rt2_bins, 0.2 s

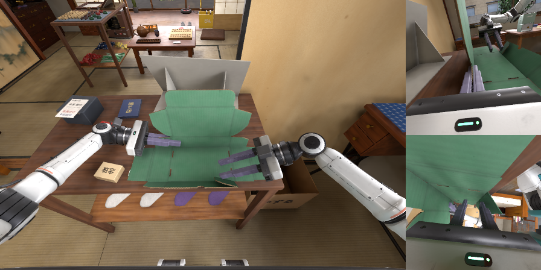R 403 -67 798, -2 88 -47, -100 -2 0, 38. L 516 95 796, 2 -98 -20, -100 -1 -1, 3. Base. Head 0 50. Camera 147 0 1276, 64 0 -77, 0 -100 0

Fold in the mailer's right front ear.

0 139 101 131 128 128 128 255 128 128 128 128 128 128 254 128 128 128 128 128
